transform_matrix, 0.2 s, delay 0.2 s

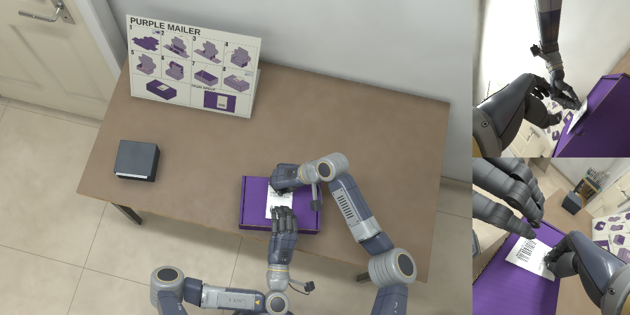R 583 3 874, -8 1 -100, 9 100 0, 0, tips 13 40 123, 22 48 125, 4 48 124, -13 50 122, -28 53 109. L 493 3 930, 88 22 -43, -48 31 -82, 47, tips 15 -16 124, 21 -77 125, 4 -78 125, -13 -78 122, -28 -80 109. Base. Camera 216 104 2279, 31 3 -95, 7 -100 -1
right matrix: -0.993 0.088 -0.082 0.583 0.087 0.996 0.011 0.003 0.082 0.003 -0.997 0.874; gripper: 0.000; thumb: 0.013 0.040 0.123; index: 0.022 0.048 0.125; middle: 0.004 0.048 0.124; ring: -0.013 0.050 0.122; little: -0.028 0.053 0.109
left matrix: 0.042 -0.479 0.877 0.493 -0.925 0.314 0.216 0.003 -0.378 -0.820 -0.430 0.930; gripper: 0.047; thumb: 0.015 -0.016 0.124; index: 0.021 -0.077 0.125; middle: 0.004 -0.078 0.125; ring: -0.013 -0.078 0.122; little: -0.028 -0.080 0.109
base: 0.000 0.000 0.000

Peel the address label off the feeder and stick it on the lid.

right matrix: -0.992 0.089 -0.087 0.559 0.089 0.996 0.006 0.001 0.088 -0.002 -0.996 0.881; gripper: 0.001; thumb: 0.014 0.042 0.122; index: 0.023 0.051 0.126; middle: 0.004 0.050 0.125; ring: -0.013 0.051 0.122
left matrix: 0.044 -0.480 0.876 0.463 -0.924 0.315 0.218 0.078 -0.380 -0.819 -0.430 0.976; little: -0.027 -0.080 0.109
